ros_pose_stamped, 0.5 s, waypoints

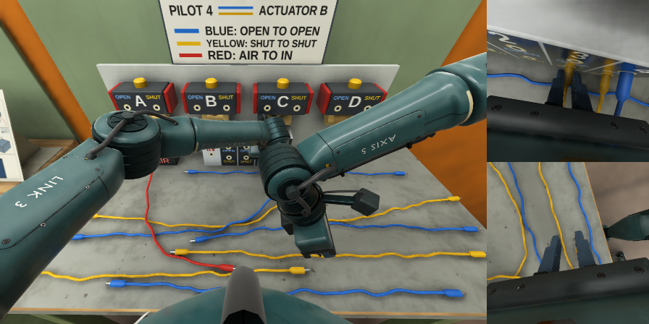R 289 -156 125, -5 -50 -87, -100 9 0, 23. L 612 -70 49, 51 2 -86, -1 -100 -2, 12. Base. Head 0 42. Camera 113 0 491, 74 0 -67, 0 -100 0
right_pose: {position: {x: 0.2886, y: -0.1564, z: 0.1255}, orientation: {x: 0.651, y: -0.714, z: 0.174, w: 0.191}}
right_gripper: {position: 0.0235}
left_pose: {position: {x: 0.6124, y: -0.0701, z: 0.0492}, orientation: {x: -0.965, y: 0.006, z: -0.263, w: 0.010}}
left_gripper: {position: 0.0125}
base: {forward: 0.0000, left: 0.0000, turn_left: 0.000}
head: {pan: 0.001, tilt: 0.734}

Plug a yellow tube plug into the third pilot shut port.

left_pose: {position: {x: 0.6122, y: -0.0700, z: 0.0500}, orientation: {x: -0.964, y: 0.006, z: -0.266, w: 0.009}}
left_gripper: {position: 0.0235}
base: {forward: 0.0002, left: -0.0001, turn_left: 0.000}
head: {pan: 0.002, tilt: 0.733}
